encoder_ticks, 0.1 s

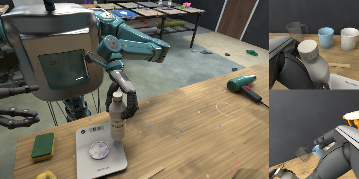R joints 33 26 -6 123 -113 61 -111, 496 -101 1162, 4 98 -18, 100 -4 0, 96, tips 15 -12 123, 21 106 124, 4 106 125. L joints 78 38 -67 123 36 -95 118, 530 111 1063, 31 -43 -85, -81 -58 0, 47, tips 15 -16 124, 22 -77 125, 4 -79 125. Torso joints 315. Camera 875 -9 1433, -71 37 -60, 44 90 3
2418,2347,1981,3450,762,2743,787,96,15,-12,123,21,106,124,4,106,125,2936,2480,1281,3448,2456,966,3392,47,15,-16,124,22,-77,125,4,-79,125,315

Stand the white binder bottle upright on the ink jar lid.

2418,2347,1981,3451,762,2743,787,96,15,-12,123,21,106,124,4,106,125,2949,2389,1259,3393,2442,957,3393,33,17,-42,119,21,-60,122,4,-70,123,314
